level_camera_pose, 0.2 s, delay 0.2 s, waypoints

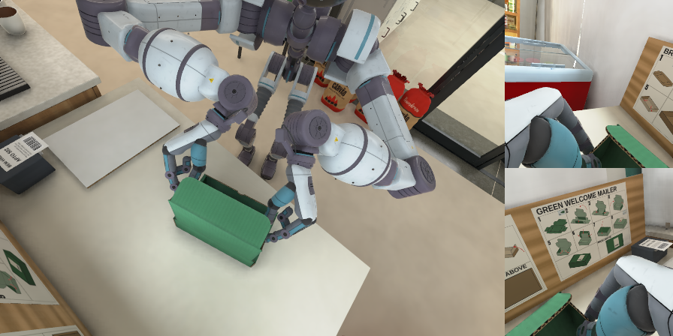R -76 550 253, 2 71 -70, -100 0 -3, 0, tips 25 50 153, 24 70 155, 9 56 79. L 126 548 157, -56 70 -44, -62 0 79, 0, tips 25 -49 153, 24 -69 155, 9 -55 79. Base. Camera 740, 14 85 50, 99 -16 0
R481638313502571430400500497000t500500500i500500500m500500500 L532637289444570456438500579000t500500500i500500500m500500500 B500500500

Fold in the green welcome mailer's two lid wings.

R483638314504571430400500494001t502500500i500499500m500499501 L530637291443570458440500580001t501500500i500501500
